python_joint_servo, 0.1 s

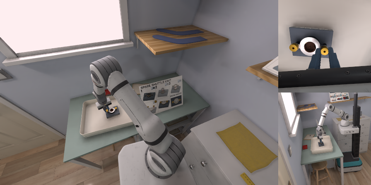R joints -33 49 100 0 31 -166, 525 297 78, 0 0 -100, -31 95 0, 18. Torso joints 598. Base. Head -14 48. Camera 0 131 828, 65 -16 -74, -24 -97 0
arm.servo_j([-0.569, 0.863, 1.740, 0.002, 0.535, -2.893])
arm.gripper.move(0.018)
torso.move(0.598)
base.move(0.000, 0.000, 0.000)
head.move(-0.242, 0.837)

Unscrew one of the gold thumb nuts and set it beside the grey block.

arm.servo_j([-0.569, 0.857, 1.741, 0.002, 0.539, -2.891])
arm.gripper.move(0.012)
head.move(-0.241, 0.836)
